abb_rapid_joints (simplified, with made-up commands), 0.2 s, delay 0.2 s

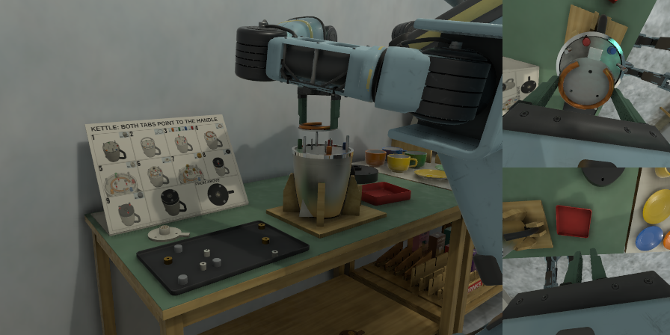R joints 130 69 -80 122 -73 107 -125, 393 -329 297, -1 0 -100, 1 -100 0, 16. L joints 126 15 -85 95 101 -97 -15, 463 12 265, -1 0 -100, -99 10 1, 99. Torso joints 403. Base. Camera -159 874 395, 69 -68 -23, -70 -71 0
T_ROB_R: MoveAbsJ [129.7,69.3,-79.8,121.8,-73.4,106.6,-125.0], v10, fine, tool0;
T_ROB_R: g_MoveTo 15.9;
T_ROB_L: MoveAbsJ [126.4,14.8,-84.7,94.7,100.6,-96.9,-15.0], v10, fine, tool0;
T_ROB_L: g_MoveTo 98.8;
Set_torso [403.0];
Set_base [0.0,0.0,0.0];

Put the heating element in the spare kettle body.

T_ROB_R: MoveAbsJ [129.6,69.3,-79.8,121.8,-73.5,106.5,-125.0], v10, fine, tool0;
T_ROB_L: MoveAbsJ [124.2,13.5,-85.5,96.2,98.5,-95.3,-16.1], v60, fine, tool0;
T_ROB_L: g_MoveTo 89.0;
